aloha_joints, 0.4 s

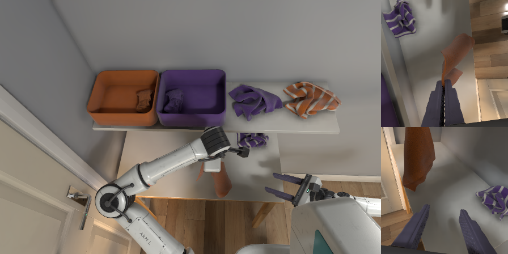R joints 84 55 -108 135 -152 30 53, 410 -17 907, 44 70 -56, 85 -53 0, 58. L joints 122 50 -90 113 -77 102 -27, 429 230 1097, 26 9 -96, -97 1 -26, 3. Torso joints 328. Base. Camera 61 202 1923, 51 11 -86, 6 -99 -8
[2.123, 0.875, -1.570, 1.979, -1.347, 1.778, -0.465, 0.03, 1.474, 0.961, -1.888, 2.359, -2.653, 0.530, 0.932, 0.45, 0.328, 0.000, 0.000, 0.000]

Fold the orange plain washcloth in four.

[2.123, 0.876, -1.570, 1.980, -1.348, 1.778, -0.464, 0.04, 1.474, 0.961, -1.888, 2.359, -2.653, 0.530, 0.932, 0.45, 0.329, 0.000, 0.000, 0.000]
